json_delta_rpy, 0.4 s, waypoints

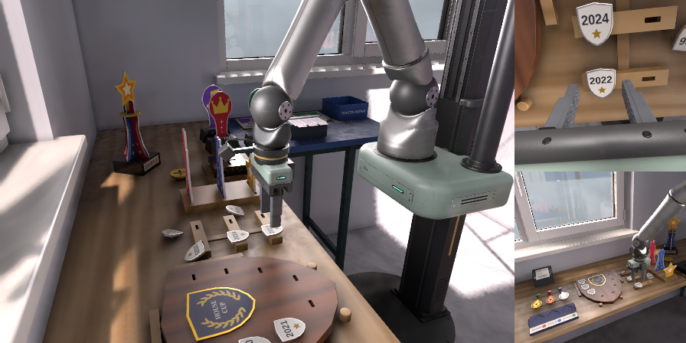R 488 154 60, 0 0 -100, -1 -100 0, 51. Camera 717 772 444, -28 -87 -40, -95 31 -1

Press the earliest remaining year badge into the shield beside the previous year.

{"arm": {"position": {"x": -0.7, "y": -0.8, "z": -7.9}, "rotation": {"roll": -0.1, "pitch": 0.0, "yaw": -0.1}}}
